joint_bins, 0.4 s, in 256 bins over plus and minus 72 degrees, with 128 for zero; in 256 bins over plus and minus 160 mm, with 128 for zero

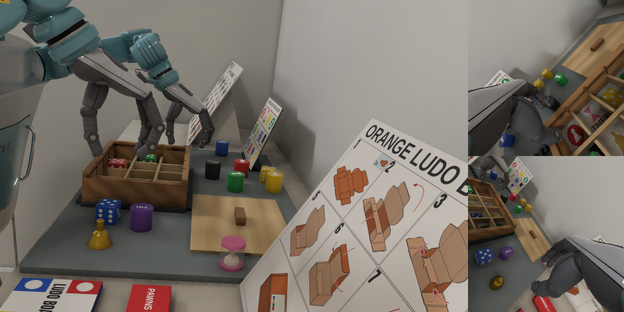R joints 102 83 -48 128 95 -86 27, 457 -319 184, 0 0 -100, 94 34 0, 44, tips 15 18 124, 21 76 126, 5 77 126. L joints 125 35 -95 119 68 -81 82, 547 92 101, 0 1 -100, -100 9 0, 58, tips 15 -10 124, 22 -83 126, 4 -83 125. Torso joints 129. Base. Camera 557 -915 347, 10 96 -26, 99 -8 10

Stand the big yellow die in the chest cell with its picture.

128 128 128 128 128 128 128 117 128 128 128 128 128 128 128 128 128 121 118 129 84 133 146 89 154 128 128 128 128 128 128 128 128 128 128 128 128 128
